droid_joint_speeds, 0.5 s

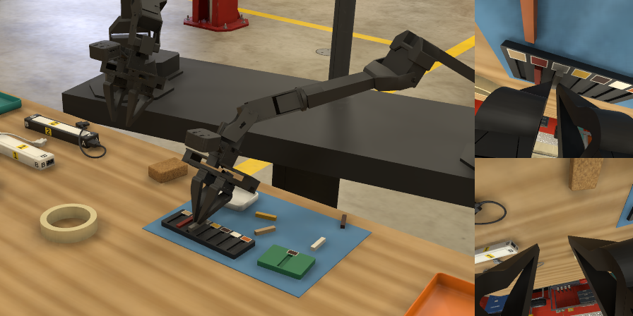R joints 39 8 110 -25 49 67, 425 -256 120, 41 -8 -91, 23 97 1, 40. L joints 49 61 41 -25 48 48, 561 -8 29, 58 -18 -80, 24 97 -4, 7. Camera 1523 501 657, -82 -37 -43, -43 90 3

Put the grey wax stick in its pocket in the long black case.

[0.00, 0.00, 0.00, 0.00, 0.00, 0.00, 0.40, -0.01, 0.11, -0.19, 0.04, 0.06, -0.08, 0.97]
